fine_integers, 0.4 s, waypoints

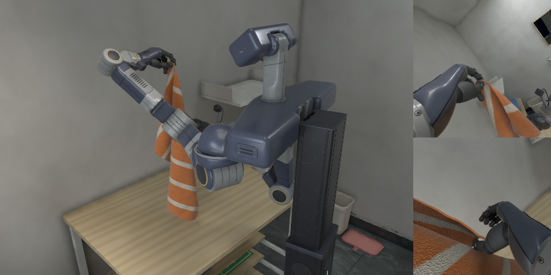R 519 -162 1202, 75 65 -14, 66 -75 0, 45, tips 15 17 124, 21 77 125, 4 77 125, -12 78 121, -27 80 109. L 486 -87 1467, -12 -71 -70, 11 69 -72, 0, tips 20 -68 115, 20 -78 125, 5 -37 119, -13 -58 121, -28 -60 110. Base. Camera -340 880 1735, 52 -76 -39, -83 -56 -3
51852,-16171,120176,-19437,-7323,-16934,4502,1496,1696,12423,2091,7693,12543,426,7704,12525,-1210,7782,12145,-2728,7993,10887,48574,-8651,146685,-2297,-28280,11953,0,1977,-6815,11501,2043,-7789,12529,537,-3655,11911,-1265,-5847,12121,-2759,-6005,10950,0,0,0

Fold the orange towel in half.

52683,-15615,119976,-19336,-7462,-16831,4540,1508,1664,12427,2088,7706,12544,422,7693,12525,-1213,7764,12142,-2723,8033,10884,48477,-8585,146677,-2304,-28272,11953,0,1963,-8142,10481,2036,-6073,12227,534,-3668,11915,-1269,-5976,12124,-2755,-6137,10957,-18,-32,-1
